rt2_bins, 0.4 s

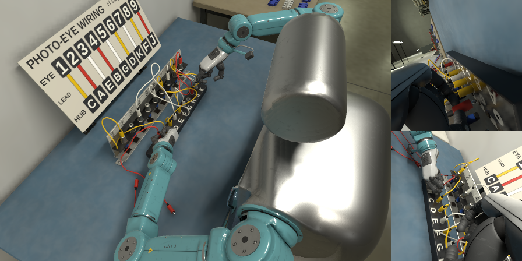R 389 -316 193, 0 0 -100, 69 72 0, 14, tips 17 27 106, 18 67 107, 6 43 74. L 503 -101 69, 84 -31 -45, 34 94 -2, 2, tips 18 -34 106, 18 -56 108, 6 -45 62. Base. Camera 101 389 909, 27 -54 -80, -90 -44 0

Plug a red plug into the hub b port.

0 128 128 128 128 128 128 219 128 128 128 128 128 128 128 128 128 127 129 120 130 120 128 255 129 127 127 128 128 128 128 128 128 128 128 128
